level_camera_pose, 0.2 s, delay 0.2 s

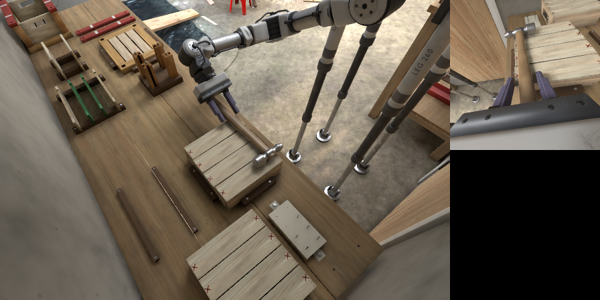R -30 602 523, 50 53 -69, -79 -6 -62, 46. Base. Camera 686, -6 84 54, 100 7 0
R493650381550553431421494438046 B500500500

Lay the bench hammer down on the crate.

R493643380550553432422494438016
